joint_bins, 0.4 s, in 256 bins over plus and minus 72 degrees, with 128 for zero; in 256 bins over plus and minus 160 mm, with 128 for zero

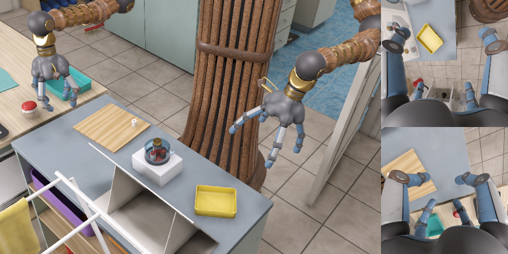R joints 65 28 -53 87 28 -99 80, 637 -502 221, 9 9 -99, 1 -100 -9, 88, tips 0 -59 179, 48 0 179, 0 48 179, -48 0 179. L joints 67 45 -92 102 55 -85 46, 633 245 264, 9 -25 -96, -97 -23 -3, 195, tips 0 110 179, 110 0 179, 0 -110 179, -110 0 179. Torso joints 655. Camera 1584 241 1069, -74 -19 -64, -29 95 5

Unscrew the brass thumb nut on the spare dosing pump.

123 125 131 130 125 129 130 70 128 142 127 120 128 127 128 121 127 135 128 127 128 128 128 128 128 128 128 255 128 128 128 128 128 128 128 128 128 128 128 128 129
